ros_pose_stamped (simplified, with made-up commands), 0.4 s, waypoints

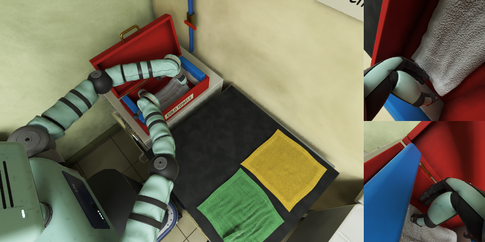R 478 305 913, 16 18 -97, 21 95 21, 30, tips 13 18 104, 18 61 106, 3 61 105. L 685 296 914, 30 69 -66, -28 73 63, 30, tips 12 -18 104, 18 -61 105, 3 -61 105. Base. Camera 322 -224 1693, 24 37 -90, 75 -66 -7
right_pose: {position: {x: 0.4776, y: 0.3047, z: 0.9135}, orientation: {x: 0.116, y: 0.986, z: 0.099, w: 0.070}}
right_gripper: {position: 0.0304}
right_thumb: {thumb_x: 0.0127, thumb_y: 0.0178, thumb_z: 0.1044}
right_index: {index_x: 0.0179, index_y: 0.0609, index_z: 0.1056}
right_middle: {middle_x: 0.0032, middle_y: 0.0607, middle_z: 0.1054}
left_pose: {position: {x: 0.6845, y: 0.2964, z: 0.9141}, orientation: {x: -0.079, y: 0.908, z: 0.362, w: 0.195}}
left_gripper: {position: 0.0305}
left_thumb: {thumb_x: 0.0125, thumb_y: -0.0177, thumb_z: 0.1044}
left_index: {index_x: 0.0176, index_y: -0.0607, index_z: 0.1050}
left_middle: {middle_x: 0.0031, middle_y: -0.0608, middle_z: 0.1050}
base: {forward: 0.0000, left: 0.0000, turn_left: 0.000}

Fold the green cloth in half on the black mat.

right_pose: {position: {x: 0.4776, y: 0.2358, z: 1.0043}, orientation: {x: 0.120, y: 0.990, z: 0.010, w: -0.069}}
right_gripper: {position: 0.0309}
right_thumb: {thumb_x: 0.0124, thumb_y: 0.0171, thumb_z: 0.1052}
right_index: {index_x: 0.0180, index_y: 0.0608, index_z: 0.1056}
right_middle: {middle_x: 0.0033, middle_y: 0.0607, middle_z: 0.1054}
left_pose: {position: {x: 0.6849, y: 0.2280, z: 1.0052}, orientation: {x: -0.036, y: 0.963, z: 0.188, w: 0.188}}
left_gripper: {position: 0.0308}
left_thumb: {thumb_x: 0.0125, thumb_y: -0.0171, thumb_z: 0.1042}
left_index: {index_x: 0.0171, index_y: -0.0610, index_z: 0.1053}
base: {forward: 0.0000, left: -0.0001, turn_left: 0.000}
